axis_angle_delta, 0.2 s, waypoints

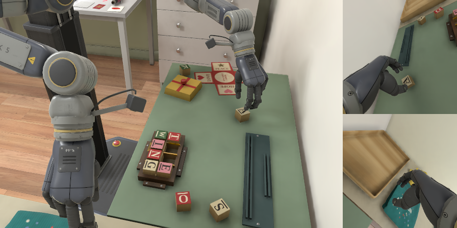R 364 -572 172, 0 0 -100, 34 -94 0, 42, tips 15 18 125, 23 76 126, 6 75 125, -10 40 66, -21 39 59. L 567 -44 78, 0 -1 -100, -65 76 -1, 44, tips 15 -17 125, 24 -76 126, 6 -76 126, -10 -40 66, -21 -39 60. Base. Camera 589 -789 626, -25 72 -65, 95 32 -1

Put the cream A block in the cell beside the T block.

right position: 0.0 0.0 0.0; rotation: -0.84 -0.47 0.26 0.2; gripper: 4.2; thumb: 0.0 0.0 0.0; index: 0.1 0.1 0.0; middle: 0.0 0.0 0.0; ring: 0.0 0.0 0.0; little: 0.0 0.0 0.0
left position: 0.4 0.7 -1.4; rotation: 0.40 -0.03 0.92 0.4; gripper: 4.3; thumb: 0.0 -0.1 0.0; index: 0.0 0.0 0.0; middle: 0.0 0.1 0.0; ring: 0.0 0.0 0.0; little: 0.0 0.0 0.0
base: 0.0 0.0 0.0
